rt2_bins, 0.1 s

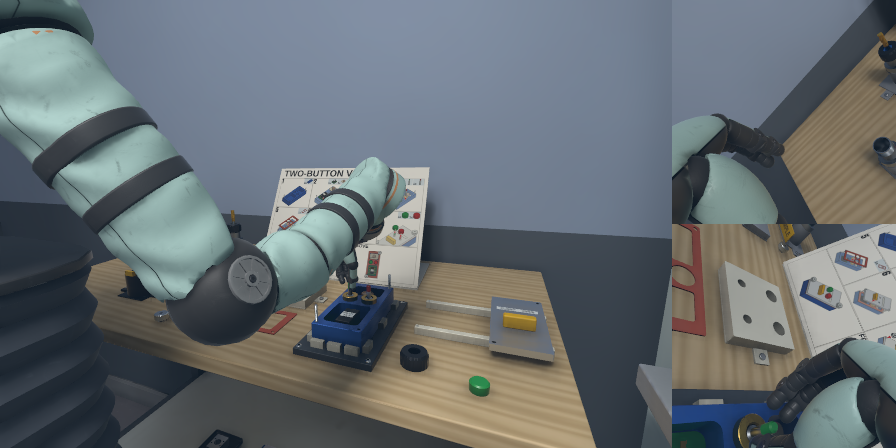R 439 -349 84, 3 -3 -100, 70 71 0, 20, tips 13 23 105, 18 56 105, 4 56 105. L 429 361 328, 0 0 -100, -100 0 0, 81, tips 13 10 103, 18 -89 104, 3 -90 105. Base. Camera -129 -592 321, 89 41 -21, 41 -91 -3

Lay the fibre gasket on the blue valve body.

0 128 128 136 129 130 128 191 128 128 128 128 128 128 128 128 128 128 128 128 128 128 128 0 128 128 128 128 128 128 128 128 128 128 128 128
